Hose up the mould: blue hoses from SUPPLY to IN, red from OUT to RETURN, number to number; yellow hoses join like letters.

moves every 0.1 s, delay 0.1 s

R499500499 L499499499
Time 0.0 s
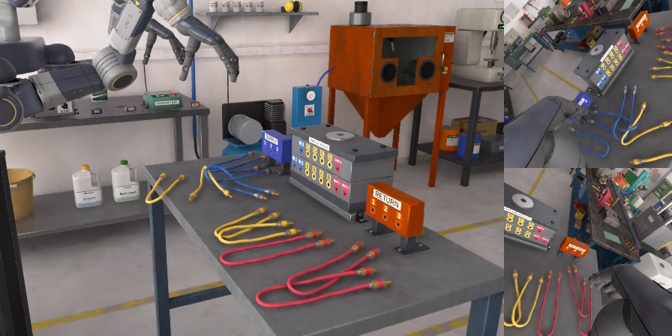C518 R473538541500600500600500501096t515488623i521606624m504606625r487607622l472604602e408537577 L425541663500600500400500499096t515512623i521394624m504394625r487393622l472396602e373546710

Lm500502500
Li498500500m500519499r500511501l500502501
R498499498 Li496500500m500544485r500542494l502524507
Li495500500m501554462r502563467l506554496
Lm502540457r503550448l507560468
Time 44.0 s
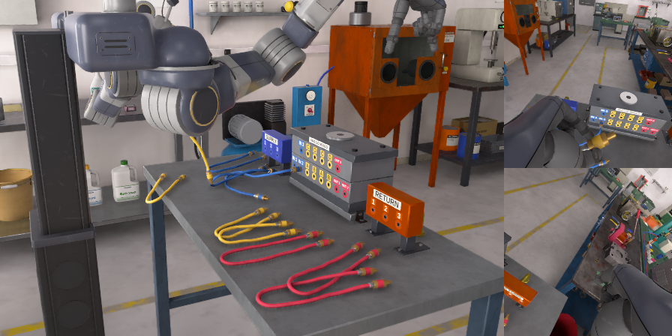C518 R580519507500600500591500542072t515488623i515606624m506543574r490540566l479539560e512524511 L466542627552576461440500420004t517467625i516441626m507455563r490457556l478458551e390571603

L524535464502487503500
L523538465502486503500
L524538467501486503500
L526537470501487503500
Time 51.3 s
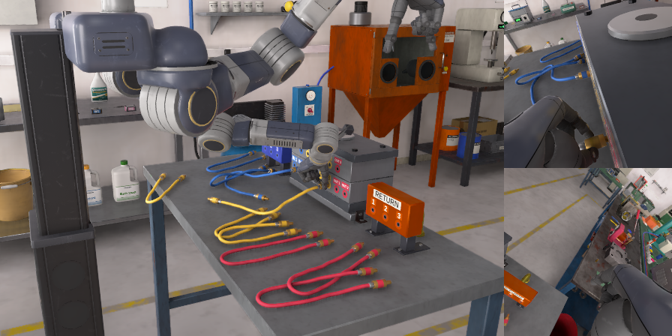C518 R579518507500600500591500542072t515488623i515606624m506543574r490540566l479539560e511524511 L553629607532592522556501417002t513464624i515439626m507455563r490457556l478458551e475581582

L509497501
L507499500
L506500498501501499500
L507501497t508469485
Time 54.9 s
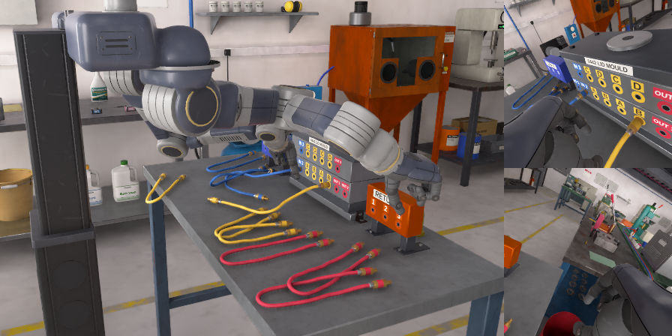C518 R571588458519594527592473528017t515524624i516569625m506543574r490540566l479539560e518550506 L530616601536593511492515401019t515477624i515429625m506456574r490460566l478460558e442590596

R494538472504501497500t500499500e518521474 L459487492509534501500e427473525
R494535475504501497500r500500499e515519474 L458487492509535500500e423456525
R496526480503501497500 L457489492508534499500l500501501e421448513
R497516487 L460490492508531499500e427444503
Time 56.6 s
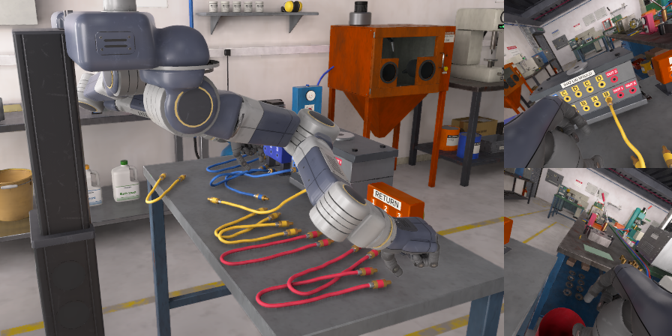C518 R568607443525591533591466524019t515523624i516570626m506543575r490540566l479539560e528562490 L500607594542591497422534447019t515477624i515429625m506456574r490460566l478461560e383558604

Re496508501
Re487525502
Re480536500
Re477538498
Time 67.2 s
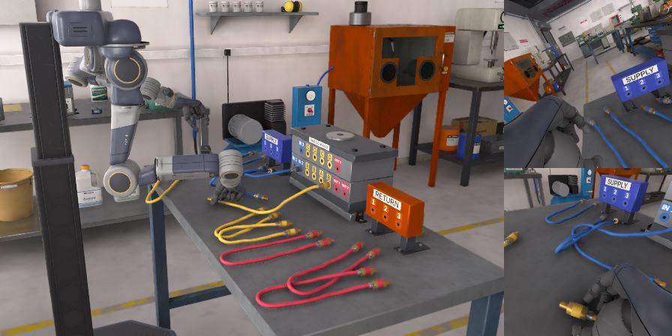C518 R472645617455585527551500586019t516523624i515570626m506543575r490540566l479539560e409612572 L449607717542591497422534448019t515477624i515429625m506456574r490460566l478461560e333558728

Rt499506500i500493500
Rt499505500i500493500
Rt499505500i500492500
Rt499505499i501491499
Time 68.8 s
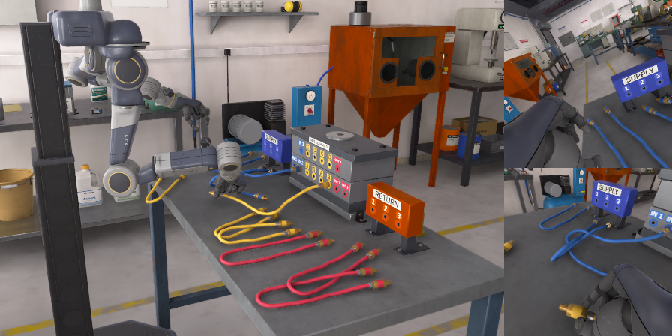C518 R474638617458585530558500582005t515531624i516558626m506544567r491540559l479540554e409612572 L449607717542591497422534448019t515477624i515429625m506456574r490460566l478461560e333558728

R523470501500534500500t502516495i502484494m500500497
R525471502499536500500t502519494i503482493m500501498
R525471503499537499500t503521493i504479492r500502499l500501499
R526471503500537499500t503523492i504477491m500501499
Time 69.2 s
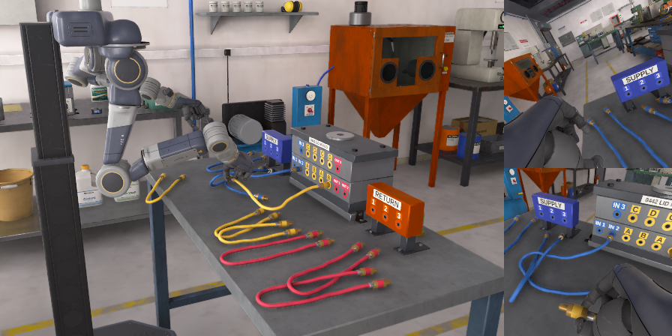C518 R485625618476586545589501545005t515531624i516558626m507544564r490541557l479541552e404611570 L449607717542591497422534448019t515477624i515429625m506456574r490460566l478461560e333558728

R526474503500537500500t503525491i503475489
R528479503499537500500t504525491i500475488r500501499
R533489503499537500500t506525491
R537500502499537500500
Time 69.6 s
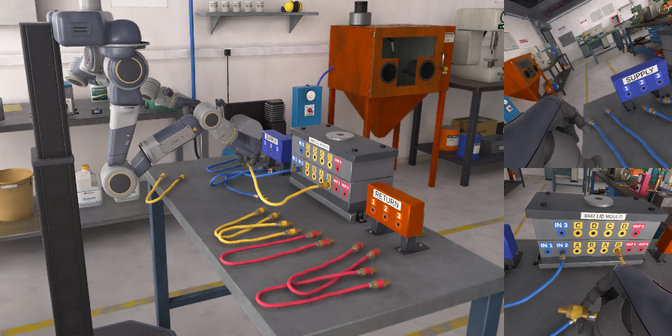C518 R498614620505587550600500491005t514531624i517558626m507545563r490542556l478542551e408612570 L449607717542591497422534448019t515477624i515429625m506456574r490460566l478461560e333558728

R540507502499538500500
R542511502499538500500
R542513502499537501500
R541514502500535501500
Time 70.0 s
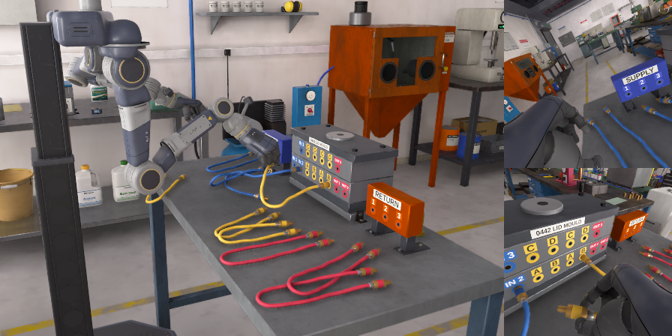C518 R517617622530588538579500438005t515531624i518557626m507545563r490543556l478542551e425611578 L449607717542591497422534448019t515477624i515429625m506456574r490460566l478461560e333558728

R535514502500529500500
R528515503500521500500
R520517503500512500500t506525490i503476489
R513517503
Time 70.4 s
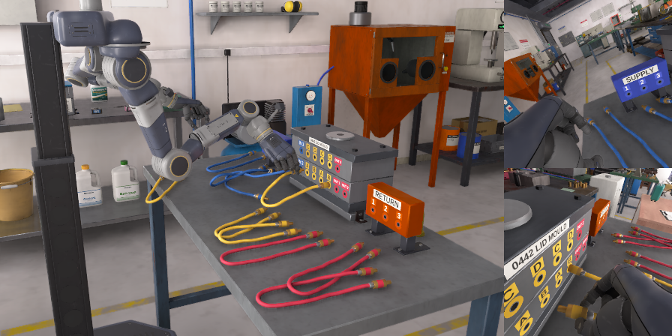C518 R534623623542588521545500411005t515531624i518557626m507545563r490543556l478542551e442606590 L450607717542591497422534448019t515477624i515429625m506456574r490460566l478461560e332558728

R507513502500501500500
R504507500500501500500
R502503500t502521493i504479492
R500501499t500514496i502486495
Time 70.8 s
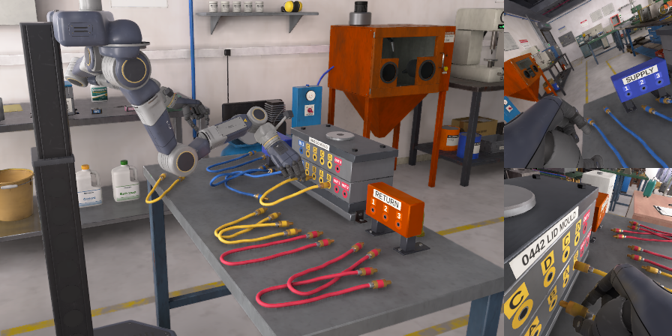C518 R538629624543588519541500409005t519532624i516558626m507545563r490543556l478542551e445604592 L449607717542591497422534448019t515477624i515429625m506456574r490460566l478461560e332558728

Rt500512497i501488496
Ri499487495
hold
Ri502488496
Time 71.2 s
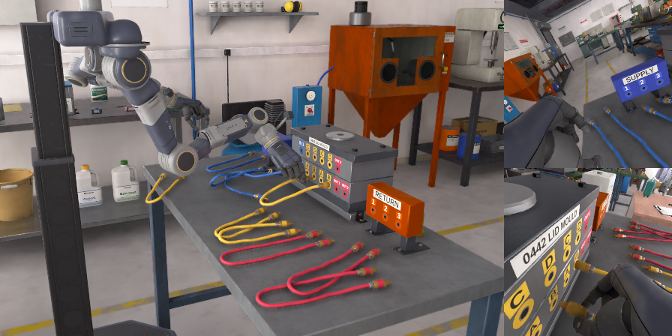C518 R538630625543588519541500409006t518531625i516558626m507545563r490543556l478542551e445604592 L449607717542591497422534448019t515477624i515429625m506456574r490460566l478461560e332558728

hold
hold
R501498502
R502497504
hold
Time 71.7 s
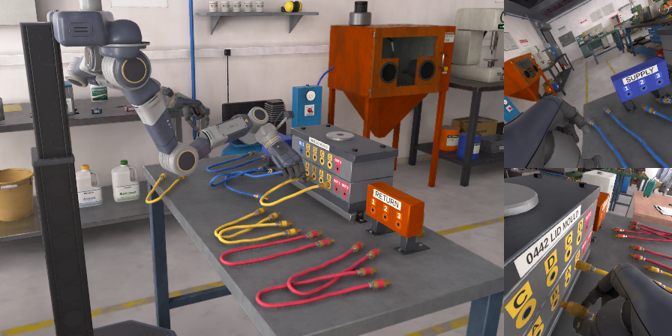C518 R539629625543588519541500409006t518531625i516558626m507545563r490543556l478542551e445604593 L449607717542591497422534448019t515477624i515429625m506456574r490460566l478461560e332558728

R500498500
hold
Rt500512496
hold
R499500499
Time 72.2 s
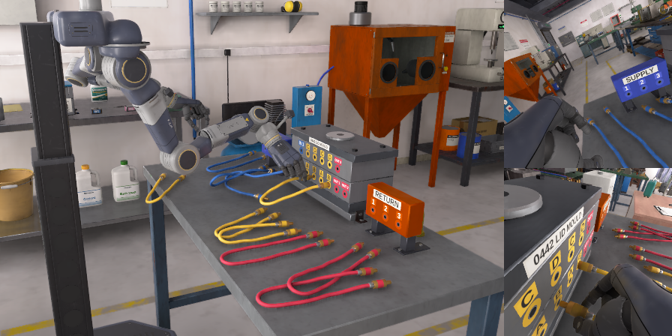C518 R539629626543588519541500409006t518531625i516558626m507545563r490543556l478542551e446603593 L449607717542591497422534448019t515477624i515429625m506456574r490460566l478461560e332558728

R500500499
R503500500
R505499501
R503500500
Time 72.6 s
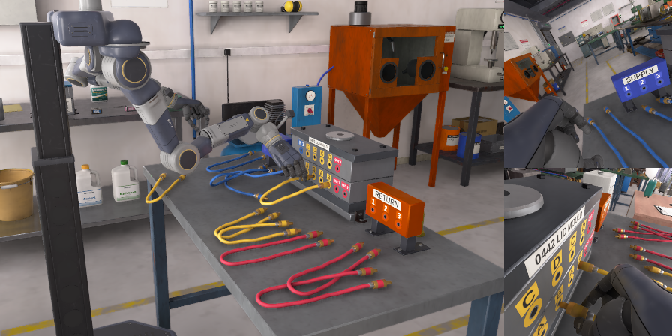C518 R540629626543588519541500409006t517531624i516558626m507545563r490543556l478542551e446603594 L449607717542591497422534448019t515477624i515429625m506456574r490460566l478461560e332558728

hold
Rt500513496i502486495
Rt500512497i502487496
R501499500t500514496i502485495
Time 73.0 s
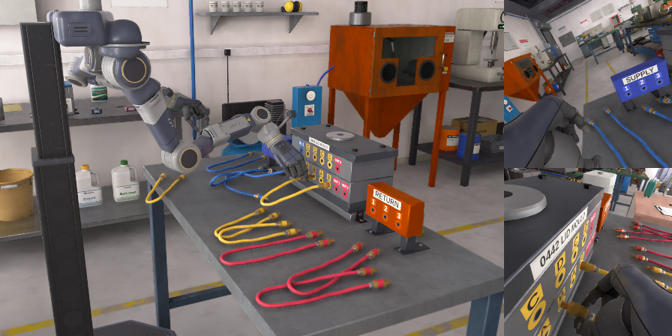C518 R540629626543588519541500409006t517531624i516558626m507545563r490543556l478542551e447602594 L449607717542591497422534448019t515477624i515429625m506456574r490460566l478461560e332558728

R502499501500502500500t501517495i503482493
R503499503500505500500t502519494i504479492
R504499504500506500500t503522492i505476490
R505499505501505500500t504526490i505473487
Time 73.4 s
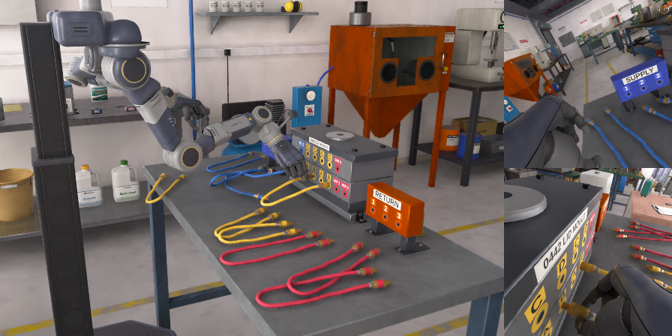C518 R541629627544588517537500407005t515532624i516559626m507545563r490543556l478542551e448601596 L449607717542591497422534448019t515477624i515429625m506456574r490460566l478461560e333558728

R506498507501505500500t505529488i506469485
R506499507500505500500t505532486i507466482
R506498507500505499500t507534484i508463480
R507498508501504499500i508463479
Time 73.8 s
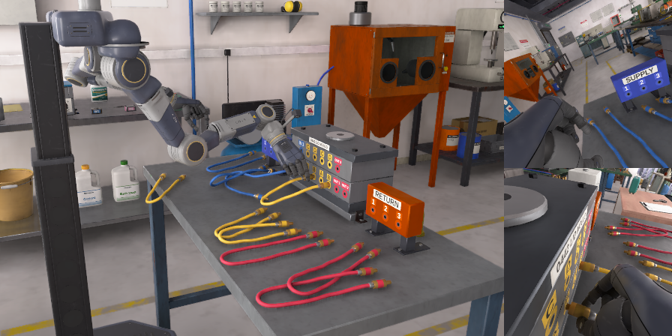C518 R542629628544589513529500404004t514533624i516559626m507545563r490543556l478542551e451598599 L449607716542591497422534448019t515477624i515429625m506456574r490460566l478461560e333558728

R508497508501502499500
R508496507t506533485i508462479
R508497505501500498500
R508500504
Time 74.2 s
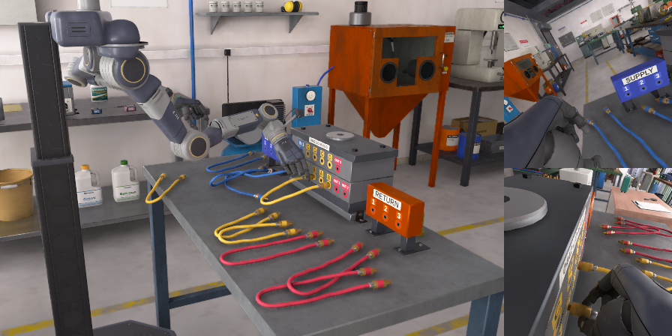C518 R542629629544589510523499403003t512535623i515560627m507545563r490543556l478542551e453596602 L449607716542591497422535448019t515477624i515429625m506456574r490460566l478461560e333558728

R507502506501499499500
R506501508501499499500
R505500510
R505499510501499499500
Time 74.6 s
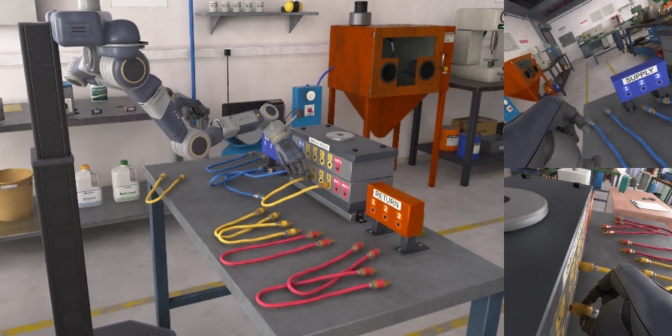C518 R543629629545589509522499402002t510537623i515562627m507545563r490543556l478542551e454595602 L449607716542591497422535448019t515477624i515429625m506456574r490460566l478461560e333558728

R506498508
R507498506
hold
hold
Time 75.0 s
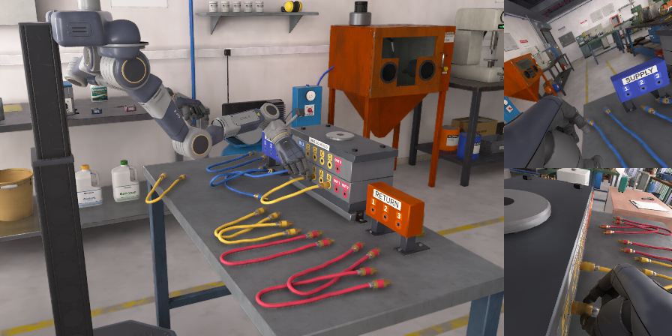C518 R544629630545589509521499402001t511539622i515564627m507545563r490543556l478542551e455594603 L449607716542591497422535448019t515477624i515429625m506456574r490460566l478461560e333558728

hold
hold
R502500502501496499500
R500500500501493499500
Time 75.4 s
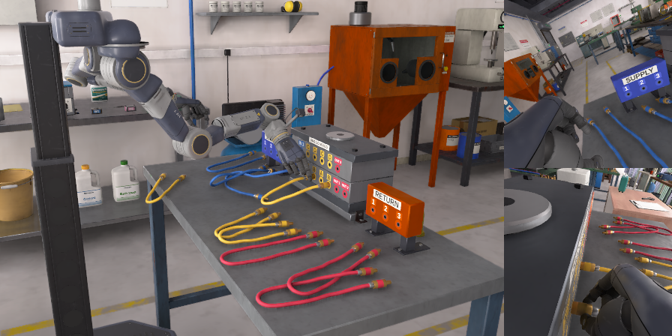C518 R544629629545589510522499402001t511539622i515564627m507545563r490543556l478542551e455594603 L449607716542591497422535448019t515477624i515429625m506456574r490460566l478461560e333558728

R499500498501492499500
R498499497501493500500
R498499497
R498499498500498500500
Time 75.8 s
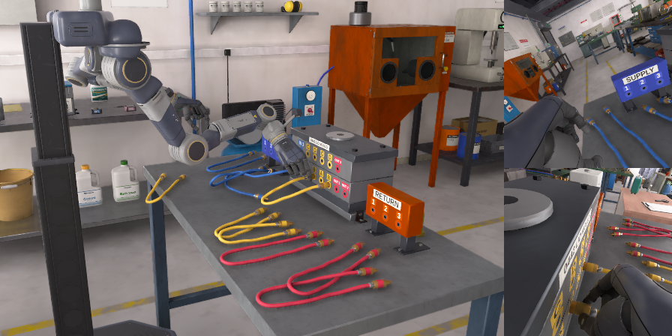C518 R543629629544588515531500405001t514538623i515563627m507545563r490543556l478542551e451598599 L449607717542591497422534448019t515477624i515429625m506456574r490460566l478461560e333558728

Rt503523490i507465484
Rt501515494i505472489m500500499r499501499l500501499
Rt500510496i503481494r500501499
Rt500505499i501494499m500501500r501500500l500499500
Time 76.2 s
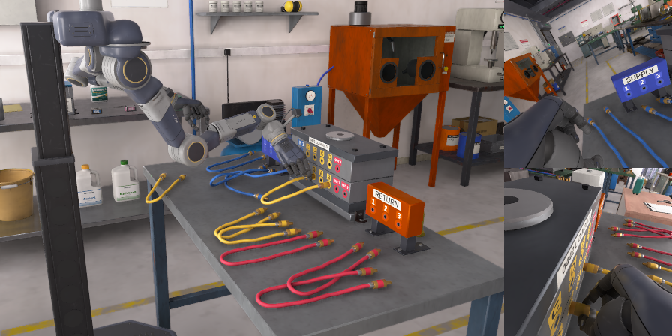C518 R543629629544588515532500405003t514536623i515562627m507545562r490543555l478542550e451599599 L450607717542591497422534448019t515477624i515429625m506456574r490460566l478461560e332558728

Rt500501500i500502500m500500501r500499501l500499501
R498500499t500500499i500503500
Rt501498499i500503499
Rt500497499i499503499
Rt501491501i500507499m500498503r500498503l501498502
